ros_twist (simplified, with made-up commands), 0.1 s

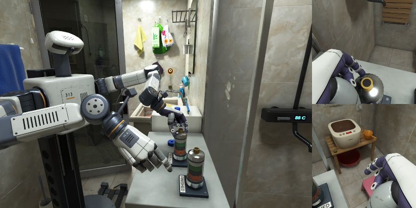R 664 -171 202, 23 53 -82, 91 -41 -2, 54, tips 15 0 125, 15 94 125, 6 44 74, -10 40 66, -22 39 59. L 633 134 153, 41 -26 -87, -53 -85 0, 36, tips 15 -10 124, 15 -79 125, 6 -44 69, -10 -40 61, -21 -39 55. Base. Camera 846 -537 482, -43 86 -27, 89 45 -1

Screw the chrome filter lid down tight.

right_twist: {linear: {x: 0.000, y: 0.000, z: 0.000}, angular: {x: 0.00, y: 0.00, z: 0.00}}
right_gripper: {position: 0.054}
right_thumb: {thumb_x: 0.000, thumb_y: 0.000, thumb_z: 0.000}
right_index: {index_x: 0.000, index_y: 0.000, index_z: 0.000}
right_middle: {middle_x: 0.000, middle_y: 0.000, middle_z: 0.000}
right_ring: {ring_x: 0.000, ring_y: 0.000, ring_z: 0.000}
right_little: {little_x: 0.000, little_y: 0.000, little_z: 0.000}
left_twist: {linear: {x: 0.008, y: 0.004, z: 0.002}, angular: {x: 0.00, y: 0.01, z: -0.70}}
left_gripper: {position: 0.022}
left_thumb: {thumb_x: 0.000, thumb_y: 0.000, thumb_z: 0.000}
left_index: {index_x: 0.000, index_y: 0.000, index_z: 0.000}
left_middle: {middle_x: 0.000, middle_y: 0.000, middle_z: -0.011}
left_ring: {ring_x: 0.000, ring_y: 0.000, ring_z: -0.010}
left_little: {little_x: -0.006, little_y: 0.001, little_z: -0.015}
cmd_vel: {linear: {x: 0.000, y: 0.000}, angular: {z: 0.00}}
